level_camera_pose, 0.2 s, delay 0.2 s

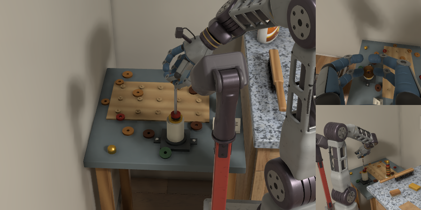R 8 875 1178, -70 71 -7, -10 0 100, 9, tips 19 -17 129, 18 8 127, -18 19 131, -18 -18 130. Camera 1118, -1 64 77, 100 2 0
R502719544430571493490500600009t500500500i500500500m500500500r500500500

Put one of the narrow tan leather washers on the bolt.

R503722545430571493490500600009i500500501m500491496r500508497
